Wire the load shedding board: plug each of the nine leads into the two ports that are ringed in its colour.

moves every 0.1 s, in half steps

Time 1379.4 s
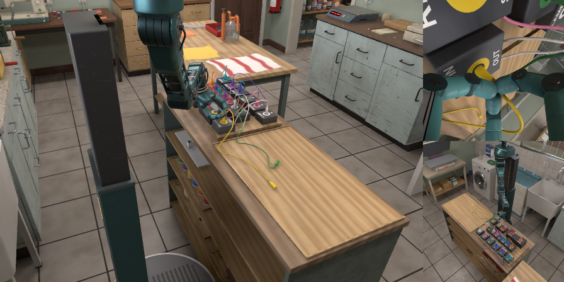C532 R516688589573566483564425483001t500495633i509505637m491505637e474636531

R500500500
R502498501
hold
hold
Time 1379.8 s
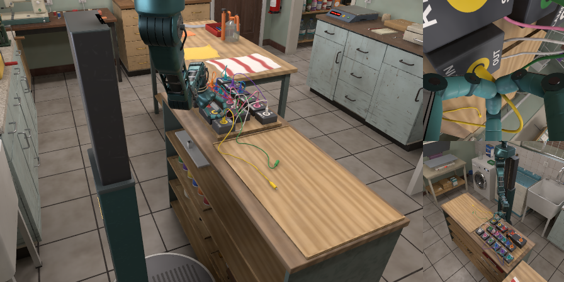C532 R516688589572567482565426484001t500495633i509505637m491505637e474637531

R503498499
Rt500503497i488493488m513493488
R500496500t500493501i499500495m501500495
R500494500t500486503i508504499m492505499
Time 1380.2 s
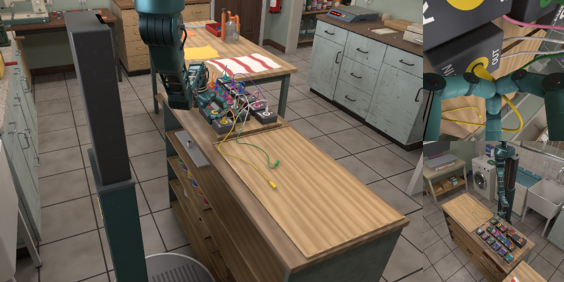C532 R516687589572567482565426484001t500494633i509505637m491505637e474637531

R499490502t500486504i509505500m490506500
R498488499t500490502i510506501m489506501
R496488499t500496501i505503501m495503501
R496484500i501501500m499501500
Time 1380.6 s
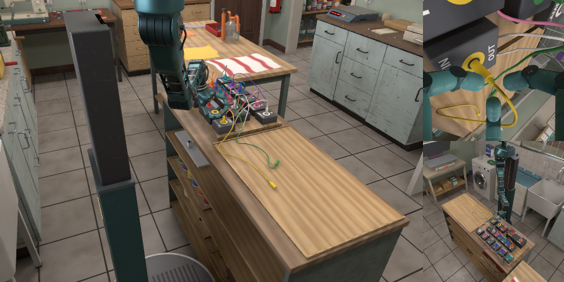C532 R516685589572567483565426484026t500480636i518511636m481511636e474637531

R490470504
R481456505
R474442507
R472436506
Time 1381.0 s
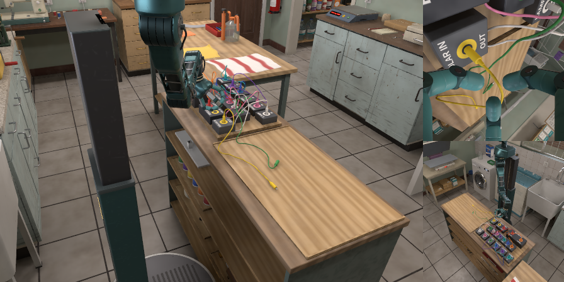C532 R511674590572567483565426484025t500479637i518510636m482510636e473636532

R481458503
hold
hold
hold
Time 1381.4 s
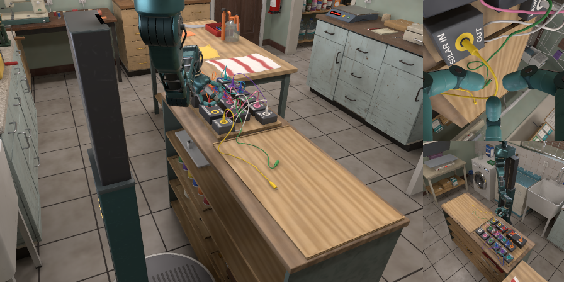C532 R510670590572567483565426484025t500479637i518510636m482510636e472635534

hold
hold
R498476499510500491500t500498500i502501500m499501500
R498450495523498479500
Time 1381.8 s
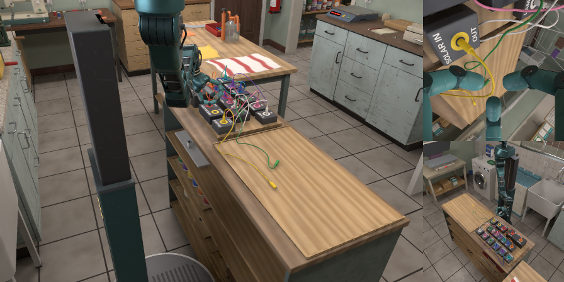C532 R510667590575564486561424480026t500479637i518511636m482511636e472636533

R501434481529488471500
R506428464527476466500
R516438444515466463500
R526458431499462461500
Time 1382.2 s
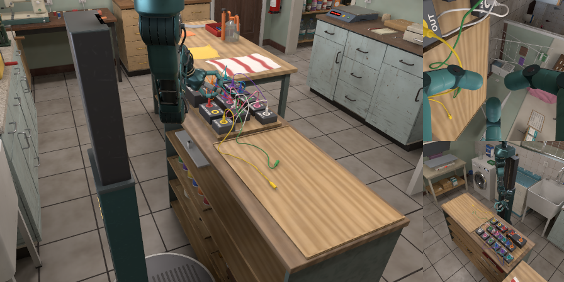C532 R512653582589544512546414478028t500478637i520511636m481511636e468643517

R532480427483460463500
R535498428470462467500
R534508432463466470500
R532512437459470473500
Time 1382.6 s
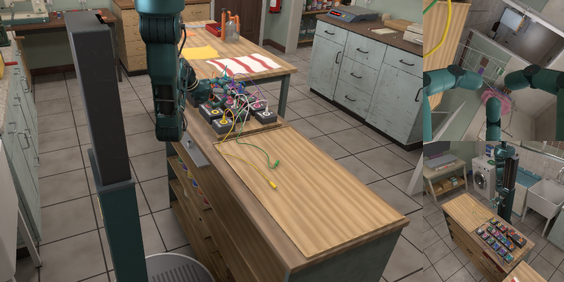C532 R520652567591527530526404509028t500478637i520511636m481511636e467648495

R530514441454472475500
R527516444452472481500
R526518446450474484500
R527520448447476487500
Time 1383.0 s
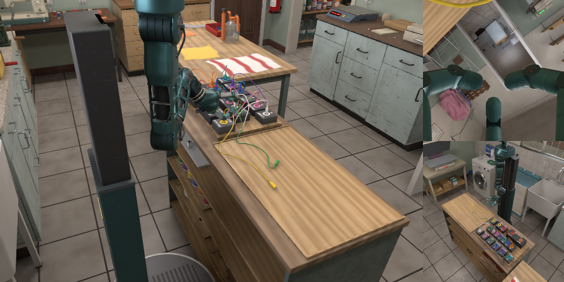C532 R526655555588527539506412547028t500478637i520511636m481511636e466648482

R525520454445476491500
R522520457446476495500
R521520459447476498500
R521518459445474502500
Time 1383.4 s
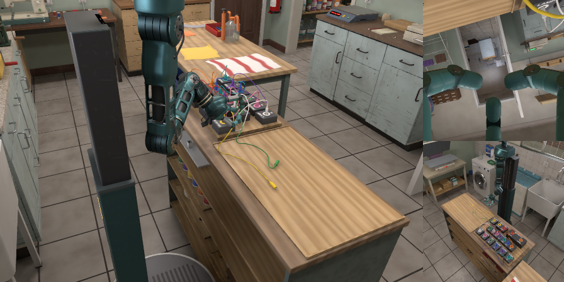C532 R531660545581542541492438578028t500478637i520511636m481511636e463647477

R522518461447474504500
R522522461448476507500
R523524460447478509500
R523524458446478511500
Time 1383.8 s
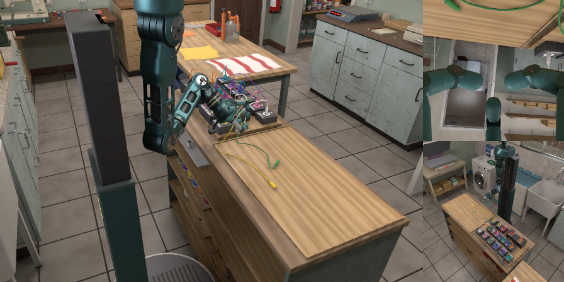C532 R535665536571562534478473594028t500478637i520511636m481511636e461648478

R525528454445478513500
R526530452445480513500
R527532448446482515500
R530534447446484517500
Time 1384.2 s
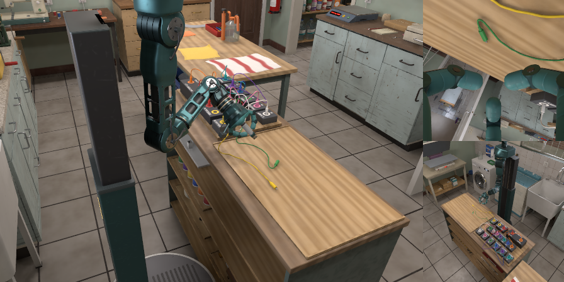C532 R541672525559579515465508593028t500478637i520511636m481511636e462648482

R531538445447486520500
R531540444446486521500
R533542440448484522500
R535544441450482523500
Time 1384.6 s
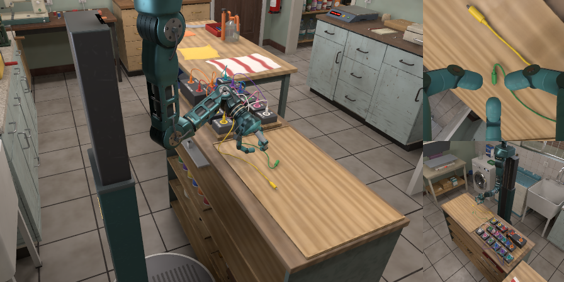C532 R548682511544589488451536579028t500478637i520511636m481511636e466648487

R535548439452478524500
R535552441457478521500
R529554454474486516500
R522548472490494509500
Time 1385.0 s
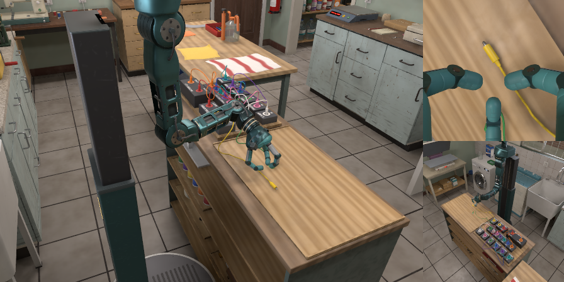C532 R555693499534589470435545561028t500478637i520511636m481511636e469648490

R510528487
R501510496
hold
hold
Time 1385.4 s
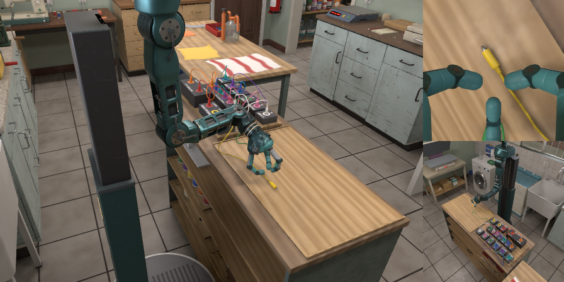C532 R555696498533589469435545561028t500478637i520511636m481511636e470648490

R517520485500500500500
R529542471
R522544477500498500500
R510534491
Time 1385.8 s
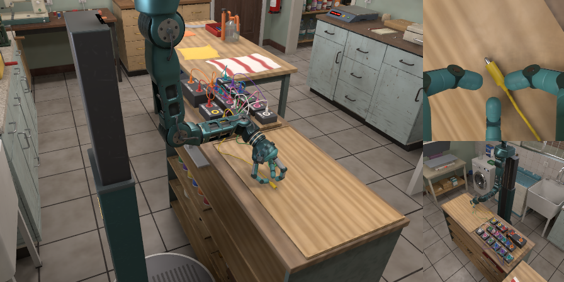C532 R560703494533589469434545560028t500478637i520511636m481511636e472648491

R501524498
R497514501
R499506502
R500502500
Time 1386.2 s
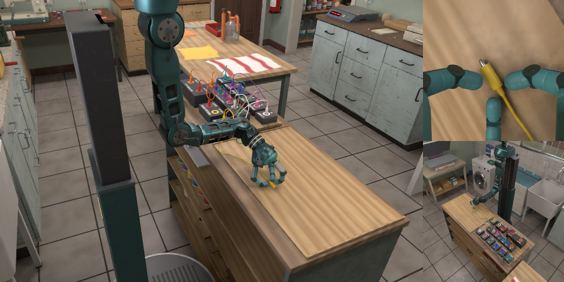C532 R560706494534589469434545560028t500478637i520511636m481511636e472648491

hold
Rt500504500i498499500m502499500
Rt500506500i496498500m504497500
hold
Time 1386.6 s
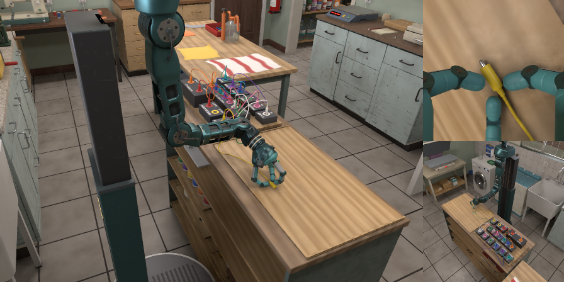C532 R560706494533589470434545560022t500482637i518510636m483510637e472648491

Rt500504500i496498500m504497500
Rt500504500i496498500m504497500
Rt500504500i496498500m504497500
Rt500499500i496498500m504497500
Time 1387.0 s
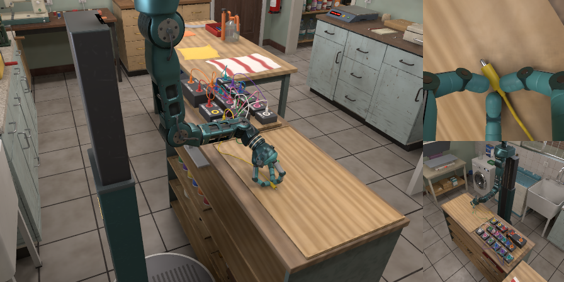C532 R560706494534589469434545560013t500486637i514508637m488507637e472648491

Ri500500499m505497500
Ri501500500
Rt500502499i498499498m502499498
Rt500505498i494497497m503498496
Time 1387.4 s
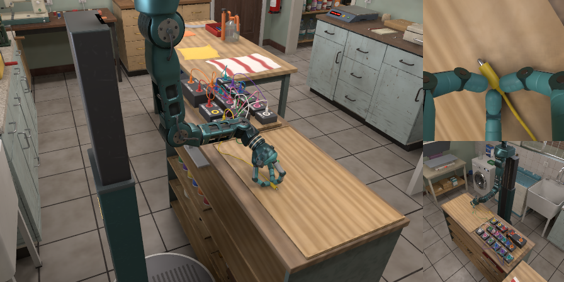C532 R560706494533589469434545560012t500484636i514508637m491505637e472648491

Rt500505497i493496496m503498496
hold
R500496500t500501499i494497496m503498497
R502492501t500500501i496498498m502499499
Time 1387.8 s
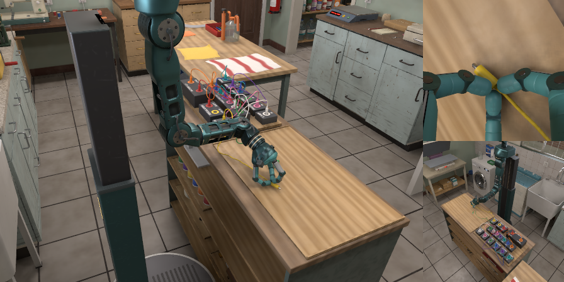C532 R560705494534589470434545560007t500488634i512507636m491505635e472648491

R500488500m502499499
R500486500
R500480500t500501500
R500474500
